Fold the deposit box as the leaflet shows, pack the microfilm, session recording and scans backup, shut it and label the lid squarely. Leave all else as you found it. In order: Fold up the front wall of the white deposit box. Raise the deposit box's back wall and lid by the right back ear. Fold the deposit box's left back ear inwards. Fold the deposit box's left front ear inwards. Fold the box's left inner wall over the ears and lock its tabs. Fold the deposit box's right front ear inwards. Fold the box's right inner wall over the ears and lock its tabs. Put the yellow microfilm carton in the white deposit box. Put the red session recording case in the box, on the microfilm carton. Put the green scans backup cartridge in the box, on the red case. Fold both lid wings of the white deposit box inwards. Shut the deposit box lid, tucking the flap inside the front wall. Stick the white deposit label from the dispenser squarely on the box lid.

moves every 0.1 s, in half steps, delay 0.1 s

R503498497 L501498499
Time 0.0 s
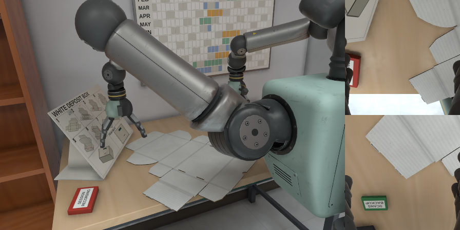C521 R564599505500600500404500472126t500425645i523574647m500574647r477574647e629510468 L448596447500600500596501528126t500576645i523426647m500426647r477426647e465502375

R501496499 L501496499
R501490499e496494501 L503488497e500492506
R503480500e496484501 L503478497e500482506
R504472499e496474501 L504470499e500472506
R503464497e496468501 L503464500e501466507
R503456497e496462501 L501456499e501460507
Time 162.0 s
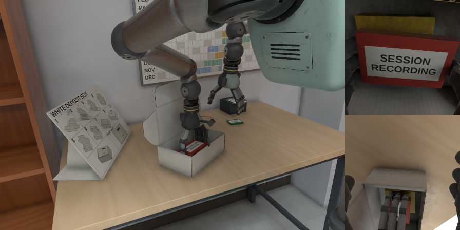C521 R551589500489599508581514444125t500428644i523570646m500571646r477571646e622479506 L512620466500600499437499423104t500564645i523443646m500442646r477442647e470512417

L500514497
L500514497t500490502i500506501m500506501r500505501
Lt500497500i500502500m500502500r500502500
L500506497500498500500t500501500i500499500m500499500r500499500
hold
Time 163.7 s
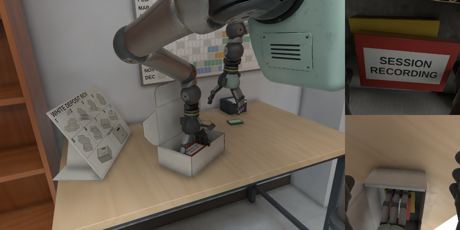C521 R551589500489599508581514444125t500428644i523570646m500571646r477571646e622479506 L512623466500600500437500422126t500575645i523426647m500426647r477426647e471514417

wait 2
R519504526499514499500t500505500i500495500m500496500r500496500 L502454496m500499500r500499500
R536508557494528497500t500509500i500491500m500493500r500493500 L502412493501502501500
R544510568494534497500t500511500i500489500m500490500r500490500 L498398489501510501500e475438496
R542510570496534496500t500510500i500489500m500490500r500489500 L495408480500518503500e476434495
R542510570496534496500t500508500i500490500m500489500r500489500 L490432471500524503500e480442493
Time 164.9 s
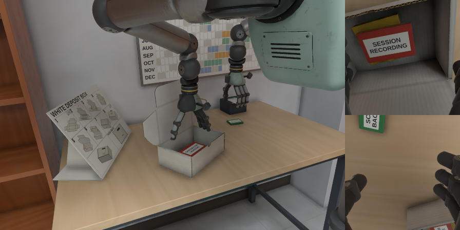C521 R568594529497600503546504411086t500445645i523549646m500549647r477548647e631483506 L509597456496600501416497446126t500575645i523426647m500426647r477426647e462493413

R546528571496530496500t500502500i500496500m500496500r500495500 L485492460498536504500
R541538571497524497500t500501500i500499501m500499500r500499500 L483490461498536504500
R538560563499514499500t500505500e472556499 L483492461500536503500
R532566552i500499500m500499500r500499500e470566500 L482490462500536503500
R519542526t500508500i500496500m500496500r500497500e477540499 L483492461498536504500
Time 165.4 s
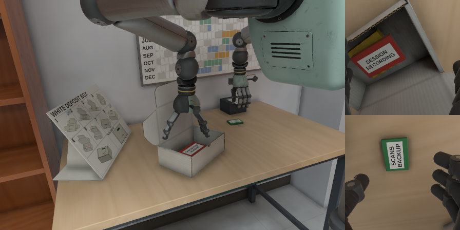C521 R579604549500600499523499403080t500448645i523546647m500546647r477545647e627492506 L504595447494600502403494478126t500575645i523426647m500426647r477426647e457489407

R505512506t500503500i500500499m500501500r500501500 L485490460498536504500
Ri500501500m500501500 L485490460501534504500
Ri500502500 L483492461501534504500
L483492461500536503500
L485490463500536503500
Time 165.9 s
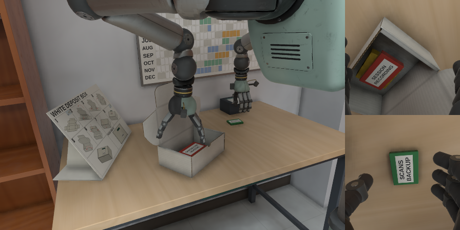C521 R582610553500600500523500403075t500452645i523545646m500546647r477546647e625497506 L500593437491599504401490511126t500575645i523426647m500426647r477426647e452485400

L485492463498536504500
L483492461498536504500
L483490461500534503500
L483490461501536504500
L485492460500536503500
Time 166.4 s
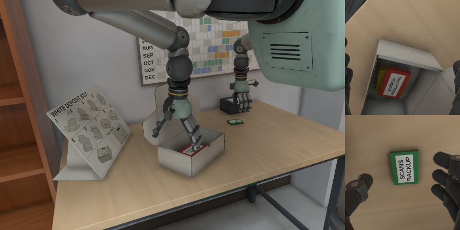C521 R582610553500600500523500403076t500452645i523546647m500546647r477546647e625497506 L495591427490599507411488543126t500575645i523426647m500426647r477426647e447483391

L486492464500532503500
L491494478500520503500
L498498491
hold
hold
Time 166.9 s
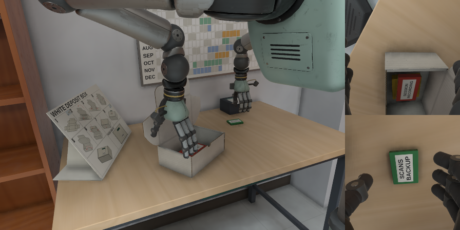C521 R582609553500600500523500403076t500452645i523546647m500546647r477546647e625497506 L492589420489599509423486563126t500575645i523426647m500426647r477426647e444482384

L501498499500500500500
hold
R497496497
R497496497 L500500497
hold
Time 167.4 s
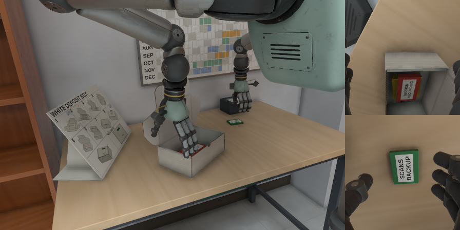C521 R581609553500600500523500403076t500452645i523546647m500546647r477546647e625497506 L493589420489599509423486563126t500575645i523426647m500426647r477426647e444482384

hold
hold
R486520491
R474542486500498500500
R468552483
R472548485500498500500
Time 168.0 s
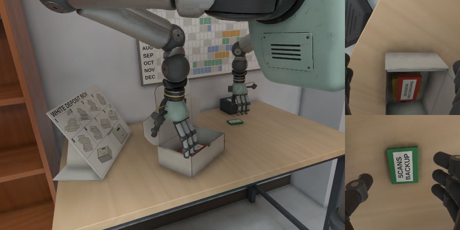C521 R578614551500600500523500403076t500452645i523546647m500546647r477546647e621500506 L493589420489599509423486562126t500575645i523426647m500426647r477426647e444482384

R485542489
R495536494
R500530497
R500528497
R500518497
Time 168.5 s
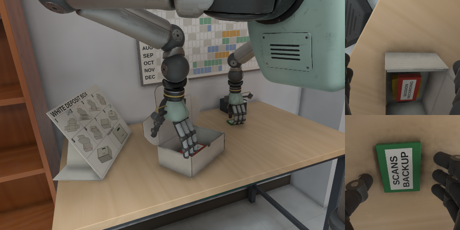C521 R574626550500600499524499403076t500452645i523546647m500546647r477546647e614508504 L492589420489599509423486562126t500575645i523426647m500426647r477426647e444482384

hold
R502502496503498500500
Rt500501500i500498500m500498500r500498500
Rt500505500i500495500m500495500r500495500
Ri500495500m500495500r500495500
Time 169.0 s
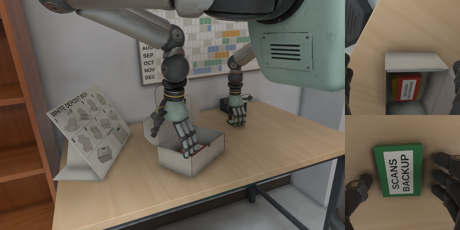C521 R574627550500600500525500403075t500452645i523546646m500546646r477546646e613510503 L492589420489599509423486562126t500575645i523426647m500426647r477426647e444482384

Ri500495500m500495500r500494500
Rt500504499i500495500m500495500
Rt500504499i500495500m500495500r500495500
Rt500505500m500495501r500495501
Rt500505500i500495500m500495500
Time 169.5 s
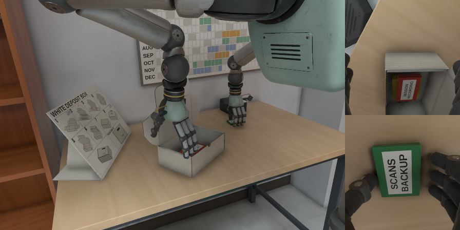C521 R574627549500600499525499403065t500459645i523541646m500541646r477541646e613510503 L492589420489599509423486562126t500575645i523426647m500426647r477426647e444482384

Rt500505500i500495500m500495500r500495500
R501504501t500505500i500495500m500495500r500495500
Rt500505500i500495500m500495500
Rt500505500i500495500r500495500
Rt500505500i500495500m500495500r500495500
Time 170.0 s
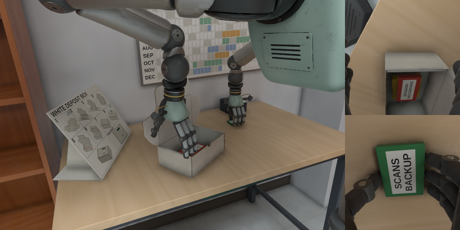C521 R574627549500600499525499403054t500465645i523535646m500537646r477540646e613510503 L492589420489599509423486562126t500575645i523426647m500426647r477426647e444482384

Rt500499500i500501500m500495500
Rt500499500r500495500
Rm500500501r500495500
hold
Rr500495500
Rr500495500
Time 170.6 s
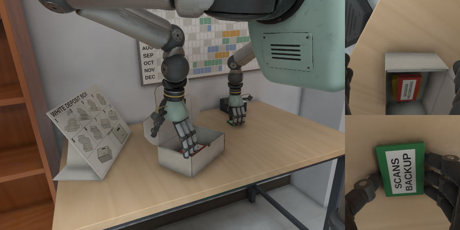C521 R574627549500600499525499403053t500464645i523535646m500535647r477535646e613510503 L492589420489599509423486562126t500575645i523426647m500426647r477426647e444482384

Rt500502500i500499500m500499500r500499500
Rt500507499i500497500m500497500r500498500
Rt500511498i500495499m500494499r500496499
Rt500511498i500495500
Rt500511498i500493499m500492499r500494499
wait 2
R501458499r500493500
R501412499
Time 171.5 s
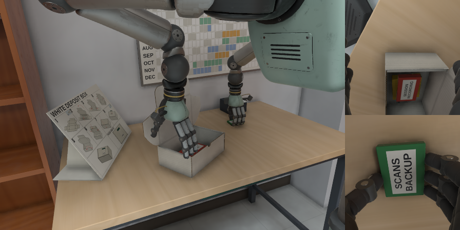C521 R574627549500600500525499403050t500467645i523534646m500534646r477534646e613510503 L492589420489599509423486562126t500575645i523426647m500426647r477426647e444482384

R496386496501502501500
R494392481500506500500
R475410461500512500500
R457436439499518499500
R443464422499524499500e484484501
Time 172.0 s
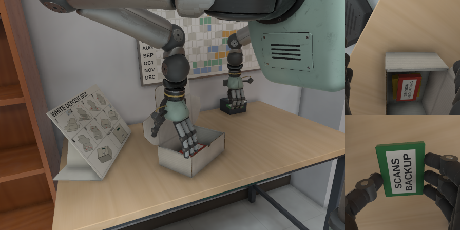C521 R570601544500600501519501402049t500467645i523534646m500534646r477534647e624494506 L493589420489599509423486562126t500575645i523426647m500426647r477426647e444482384

R434488414500526500500e472498502
R435500411500528500500e466508499
R435502408499528501500
R439502410499528501500
R437502411499528501500
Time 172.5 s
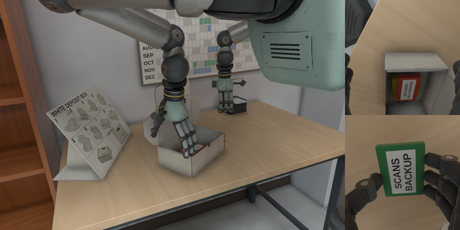C521 R553599521500600500494500400049t500467645i523534646m500534646r477534647e619493506 L492589420489599509423486562126t500575645i523426647m500426647r477426647e444482384

R439502412500528500500
R436502409500528500500
R436502412499528501500e434514487
R437502411499528501500
R437502411500528500500
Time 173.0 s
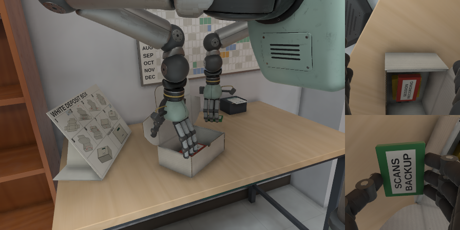C521 R536600498500600500468500405049t500467645i523534646m500534646r477534647e605498504 L492589420489599509423486563126t500575645i523426647m500426647r477426647e444482384

R437502411500528500500
R439502412500526500500e423506470
R437500414500528500500e418498464
R437502411500528500500e418504458
R444502418499526501500e430508459
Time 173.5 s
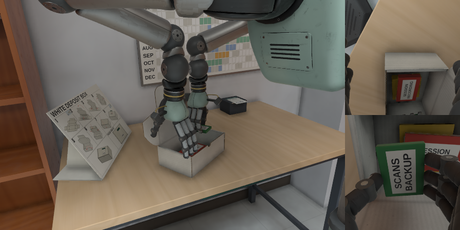C521 R519601474500600500445500417049t500467645i523534646m500534646r477534647e584501497 L492589420489599509423486562126t500575645i523426647m500426647r477426647e444482384

R467500449499516501500e456502473
Re482496489
hold
hold
R503498500
